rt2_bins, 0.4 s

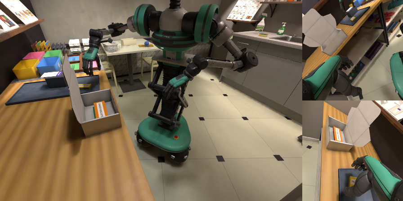R 430 -333 945, -1 -1 -100, 97 26 -1, 70, tips 15 4 124, 21 89 126, 4 89 125, -13 90 121, -27 91 109. L 323 161 868, 1 0 -100, -57 82 0, 73, tips 15 -3 125, 21 -90 126, 4 -90 126, -13 -91 122, -27 -92 108. Base. Camera 964 393 1291, -71 -42 -57, -51 86 0

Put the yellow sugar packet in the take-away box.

0 147 86 123 129 127 171 65 128 127 128 128 129 128 128 128 128 128 129 128 128 129 127 128 128 128 128 128 128 62 128 128 128 128 128 128 128 128 128 128 128 128 128 128 128 128 128 128
